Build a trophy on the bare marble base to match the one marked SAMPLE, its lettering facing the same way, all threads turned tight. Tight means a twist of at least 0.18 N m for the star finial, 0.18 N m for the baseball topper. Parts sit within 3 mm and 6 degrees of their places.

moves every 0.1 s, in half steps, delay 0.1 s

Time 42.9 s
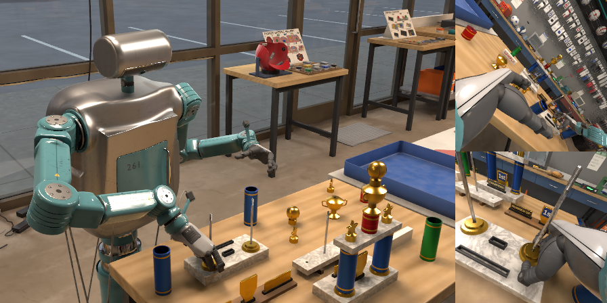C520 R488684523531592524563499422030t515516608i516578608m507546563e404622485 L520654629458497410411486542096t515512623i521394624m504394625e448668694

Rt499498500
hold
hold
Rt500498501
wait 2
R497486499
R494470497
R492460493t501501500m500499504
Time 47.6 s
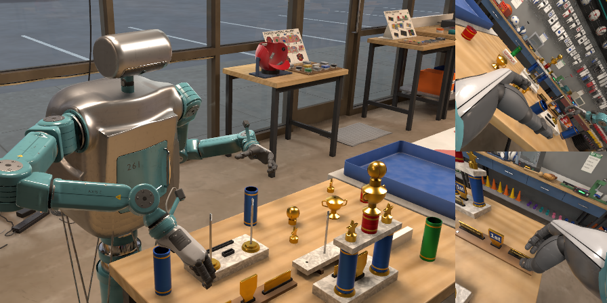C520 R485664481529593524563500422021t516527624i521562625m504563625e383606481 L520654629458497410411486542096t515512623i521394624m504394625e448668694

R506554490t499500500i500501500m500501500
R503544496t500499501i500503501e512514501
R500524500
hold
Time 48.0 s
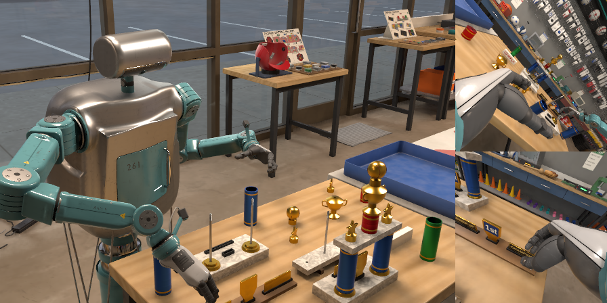C520 R487674479529593523563500422019t515529624i521563625m504564625e386611481 L520654629458497410411486542096t515512623i521394624m504394625e448668694

R500500500
hold
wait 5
R510506493
R518514486
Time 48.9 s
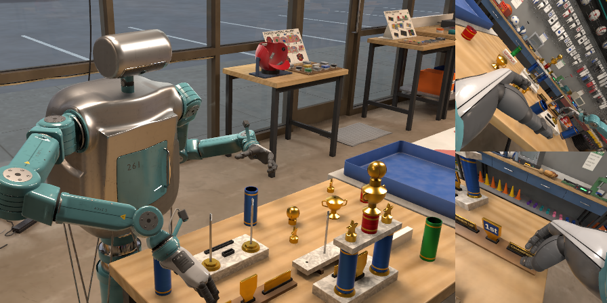C520 R487674479529593523563500422020t515529625i521564626m504564625e386611481 L520654629458497410411486542096t515512623i521394624m504394625e448668694

R520522487
R519528493
R514524497
R507518501
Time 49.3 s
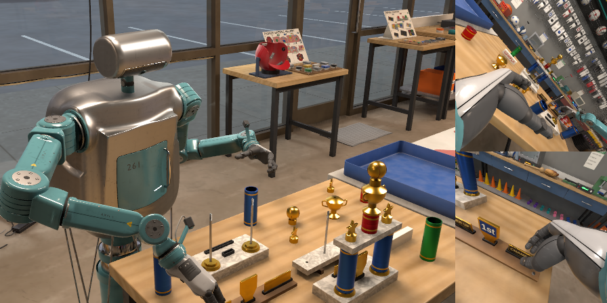C520 R491679477529593523563500422020t515529625i521564626m504564625e391613482 L520654629458497410411486542096t515512623i521394624m504394625e448668694

R504510503
hold
hold
hold
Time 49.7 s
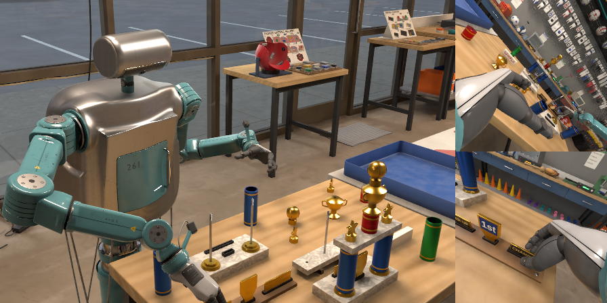C520 R492681477529593523563500422020t515529625i521564626m504564625e392615482 L520654629458497410411486542096t515512623i521394624m504394625e448668694

Rt500506500i500494500m500495500
hold
Rt500506500i500494500m500495500
Rt500505500i500494500m500495500
Rt500505500i500494500m500495500
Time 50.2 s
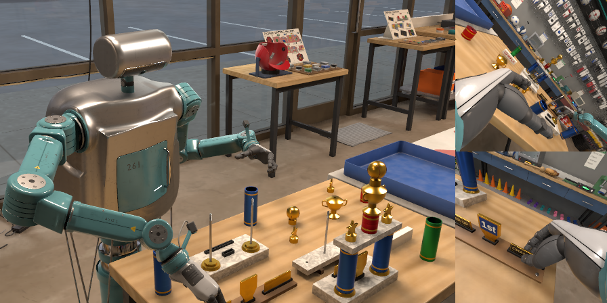C520 R492681477529593523563500422008t516535625i521558626m504559625e392615482 L520654629458497410411486542096t515512623i521394624m504394625e448668694

Rt500505500i500493500m500495500
Rt500505500m500495500
Rt500503499i500496499m500499500
Rt500509496i499493497m500499498
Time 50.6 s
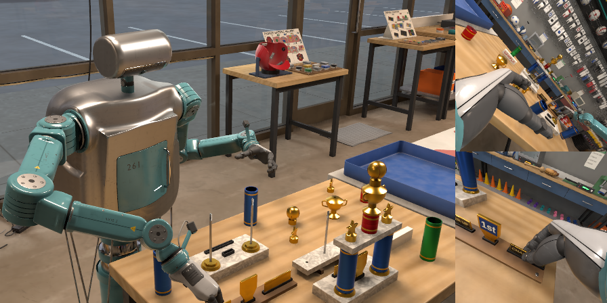C520 R492681477529593523563500422000t516538625i521553626m504554626e392615482 L520654630458497410411486542096t515512623i521394624m504394625e448668694

Rt501515494i499490496m500497498
R500500500t501517493i499489495m500496497
hold
hold
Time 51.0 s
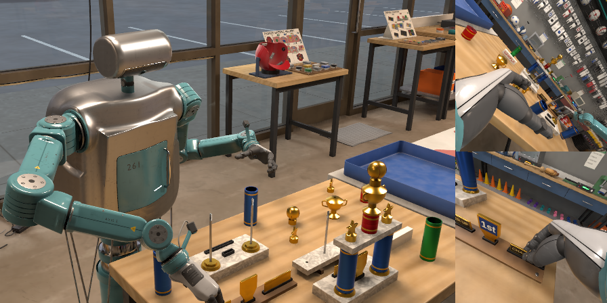C520 R492681477529593523563500422000t515540624i521552626m504554625e392615482 L520654629458497410411486542096t515512623i521394624m504394625e448668694

R500480500
R500456500i498488495
R498428501e489462497
R499410503e492454497
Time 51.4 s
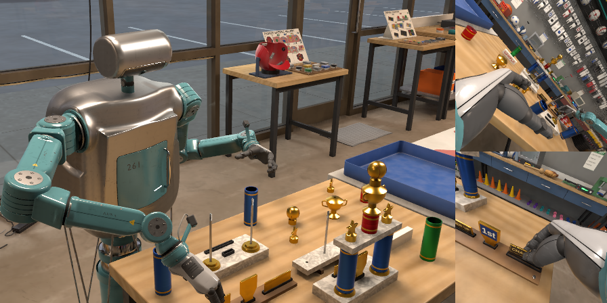C520 R492675477529593523563500422000t515540624i521552626m504554624e392613482 L520654629458497410411486542096t515512623i521394624m504394625e448668694

R500398509e486452498
R500396513e491454500
R500396522e492456502
R501398533e500454504
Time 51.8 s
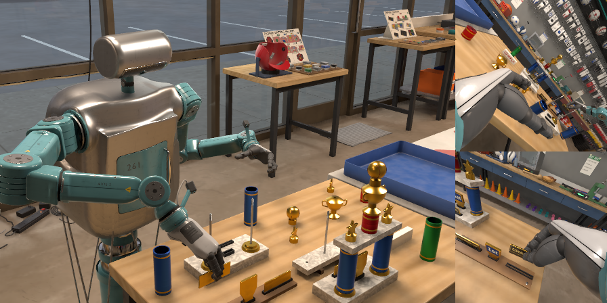C520 R492653479529593523563500422000t515540624i520553626m504554624e389603481 L520654629458497410411486542096t515512623i521394624m504394625e448668694

R502410551
R503428571
R503454589
R502474600
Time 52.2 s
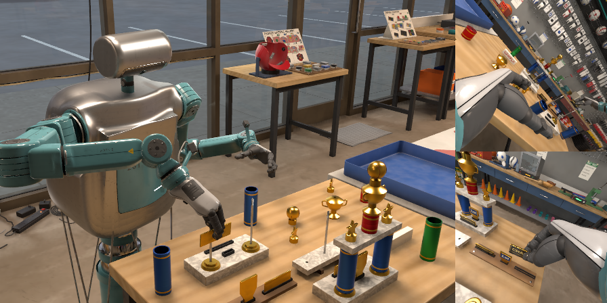C520 R492635492529593523563500422000t515540624i520553626m504554624e390594483 L520654629458497410411486543096t515512623i521394624m504394625e448668694

R501486607503500501500
R501490607e545474513
R503492606e552468518
R503494606
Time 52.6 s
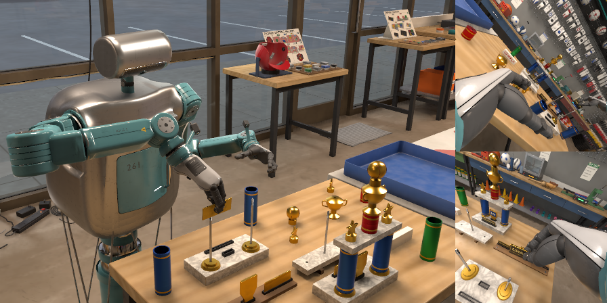C520 R492632515529593524562500422000t515540624i520553626m504554624e398590485 L520654629458497410411486543096t515512623i521394624m504394625e448668694

R501504603503500501500
R501524594
R503554575
R503582557501500502500e556528516
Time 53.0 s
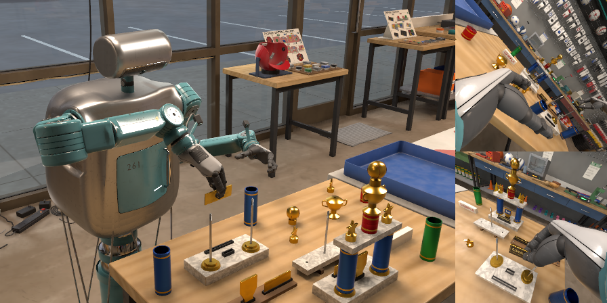C520 R492635536529592525562501422000t515540624i520553626m504554624e411586489 L520654630458497410411486543096t515512623i521394624m504394625e448668694

R500598538
R499602523503500501500
R500604513
R501598506e521560505
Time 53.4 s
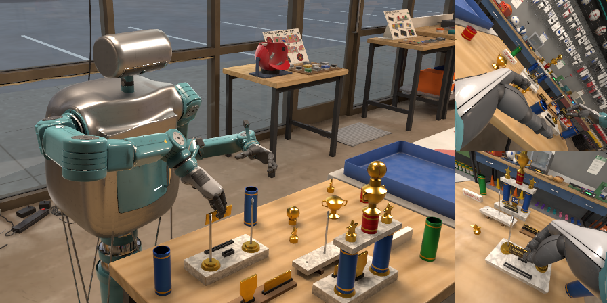C520 R492656544528592526562503422000t515540624i520553626m504554624e421596492 L520654630458497410411486542096t515512623i521394624m504394625e448668694

R499578503t503515495m501496499e514542506
R498554501
R500528500
R500508500501500502500
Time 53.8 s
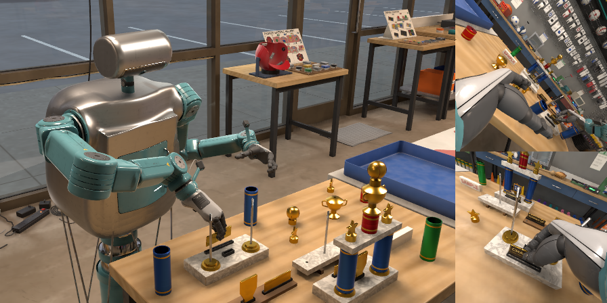C520 R492671544528592526562503422000t515540624i520553626m504554625e425606493 L520654630458497410411486542096t515512623i521394624m504394625e448668694

R500500500
hold
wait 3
R500502500494504497500
R499506503488506490500
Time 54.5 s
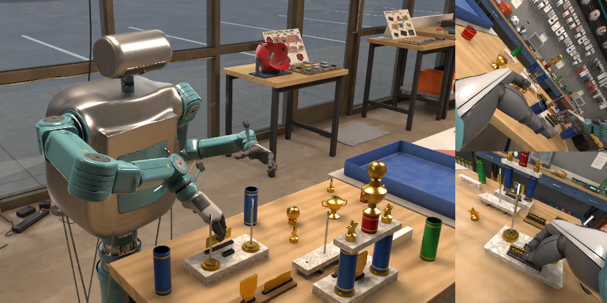C520 R492672544527593526562504422000t515540624i520553626m504554625e425607493 L520654629458497410411486542096t515512623i521394624m504394625e448668694

R500508504487506489500
R499508503488506490500
R499504503493506495500
hold
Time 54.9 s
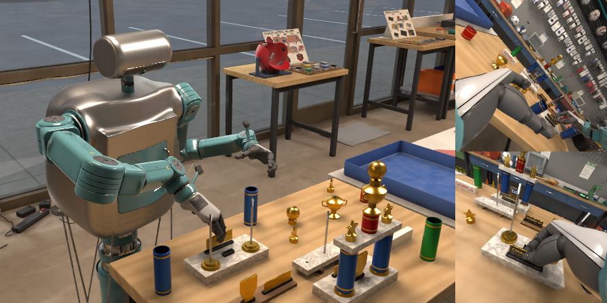C520 R493673544535592517558493419000t515540624i520553626m504554625e428610496 L520654629458497410411486542096t515512623i521394624m504394625e448668694

R500500500
hold
hold
R500504500
R500508500
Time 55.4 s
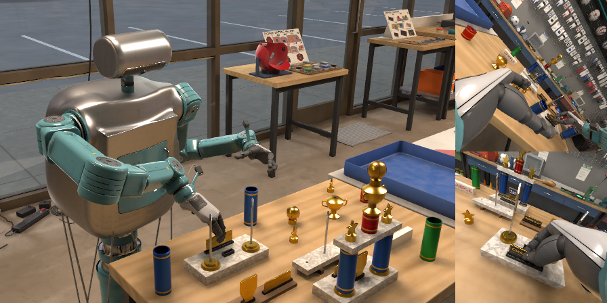C520 R493673545536592516557492418000t515540624i520553626m504554625e429610496 L520654629458497410411486542096t515512623i521394624m504394625e448668694

R500510500
R500510500
R500510500
R500510500
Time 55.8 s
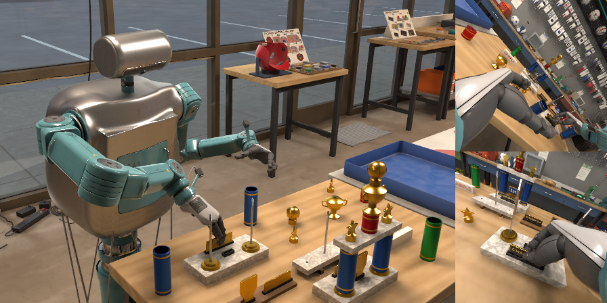C520 R493675545536592516557492418000t515540624i520553626m504554625e429611496 L520654630458497410411486542096t515512623i521394624m504394625e448668694

hold
hold
hold
Rt501507498i500494498m500498499
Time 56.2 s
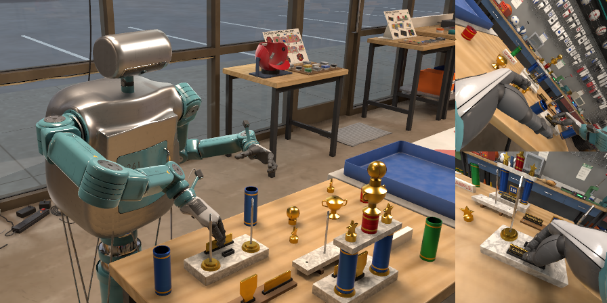C520 R493676545536592516557492418000t515540624i520553626m504554625e429612496 L520654630458497410411486542096t515512623i521394624m504394625e448668694

Rt500501500i500499500m500499500
Rt500499500i500501500m500501500
Rt500499500i500502500m500502500
Rt500498500m500503500
Rt500497500i500503500m500503500
Rt500492500i500509500m500508500
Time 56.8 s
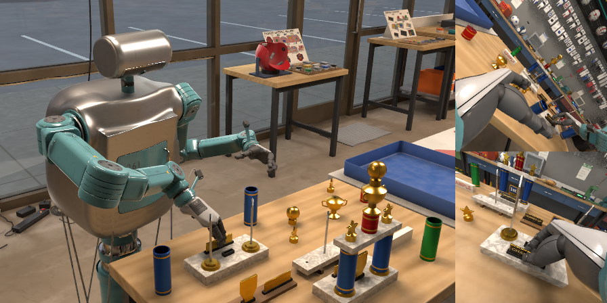C520 R493676545536592516557492418003t515538625i520555626m504557625e429612496 L520654629458497410411486542096t515512623i521394624m504394625e448668694

Rm500506500
Ri501506500
hold
hold
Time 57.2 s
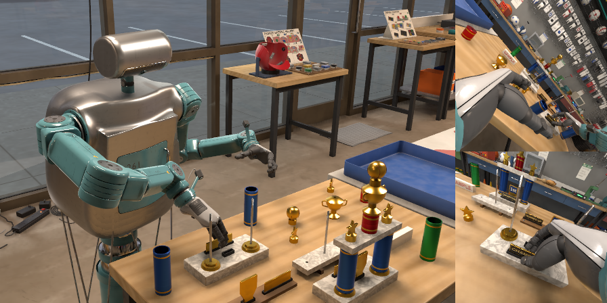C520 R493676545536592516557492418018t515530625i521564626m504563625e429612496 L520654629458497410411486542096t515512623i521394624m504394625e448668694

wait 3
R494482497498498501500t500496500i500504500m500505500e495480496
R487464493497496499500t500490500i500510500m500510500e488468490
R486452494493492499500t500485500i500515500m500515500e486460489
R489446497489486501500t500486500i500513500m500513500e486454491
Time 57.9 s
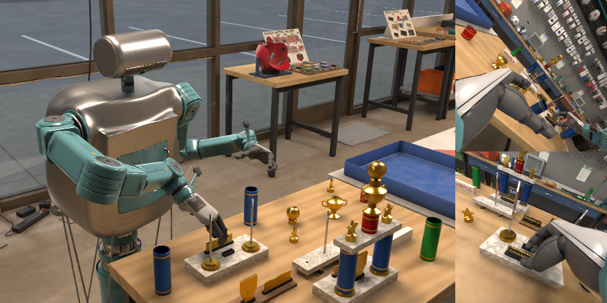C520 R491673544536592515558491419026t515527625i521567626m504568625e428609495 L520654630458497410411486543096t515512623i521394624m504394625e448668694

R493436495484480504500e481442490
R493430495481474503500e475436490
R492424493479470502500e465430489
R490426489477470503500e458430488
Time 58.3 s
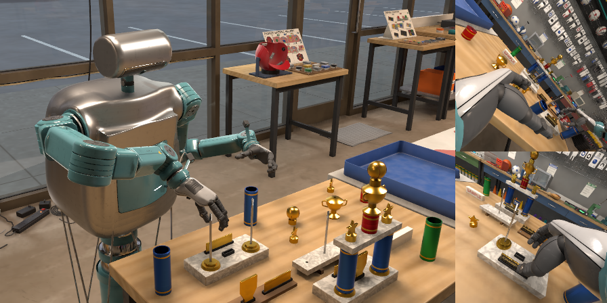C520 R489659542533594510569483430052t514513625i521580626m504580625e424597493 L520654630458497410411486542096t515512623i521394624m504394625e448667694

R489426483479470504500
R487430480480470506500
R484436470480470506500
R482446457480470506500
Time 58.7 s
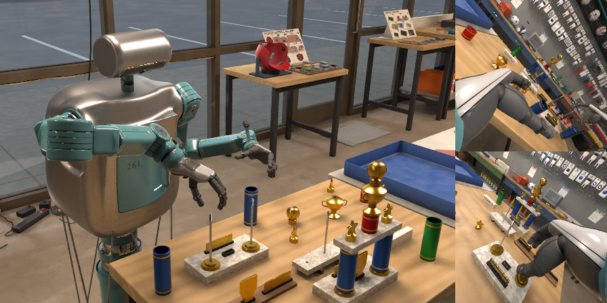C520 R487643539529596501584475451053t515513625i521580626m504581625e413584491 L520654630458497410411486542096t515512623i521394624m504394625e448667694

R481466445480470506500
R478488435480470508500e415500483
R472506433480470510500e416508485
R465514437482470509500e416512489
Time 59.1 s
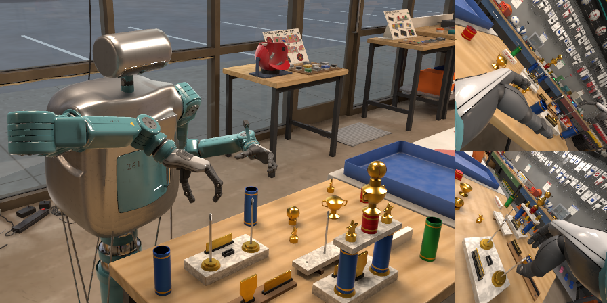C520 R482636527525597493593474475053t515513625i521580626m504581625e395580487 L520654630458497410411486543096t515512623i521394624m504394625e448668694

R455516444482470509500
R447516453480470510500
R439518464481470512500
R434518473481470512500
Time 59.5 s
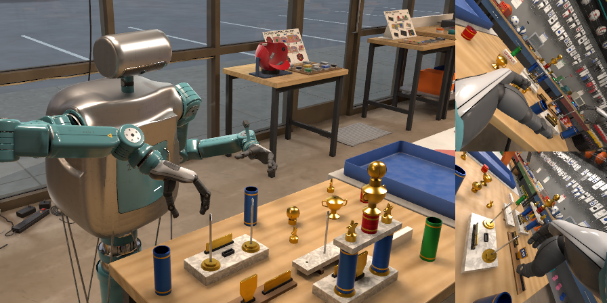C520 R473639515521597485598479500053t515513625i521580626m504581625e377584485 L520654630458497410411486543096t515512623i521394624m504394625e448668694

R434524480481470512500
R436532486482470514500e438542507
R449544488485470514500e455542505
R461554491485472514500e476538501
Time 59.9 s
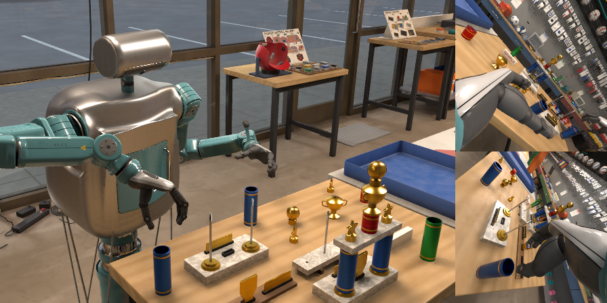C520 R459644510517596476596489524053t515513625i521580626m504581625e361591486 L520654630458497410411486543096t515512623i521394624m504394625e448668694

R479548495488478511500
R490536498491486509500
R497520499
R500506500499498503500
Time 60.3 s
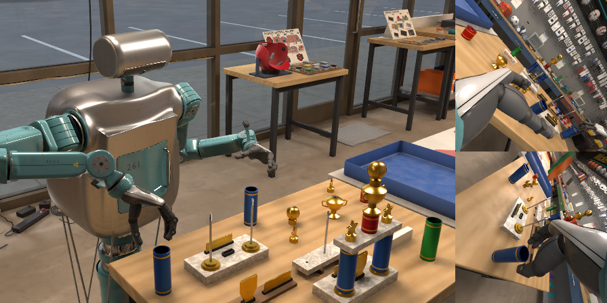C520 R453654508514594470592499540053t515513625i521580626m504581625e358597486 L520654630458497410411486542096t515512623i521394624m504394625e448668694

hold
hold
hold
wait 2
R513510504
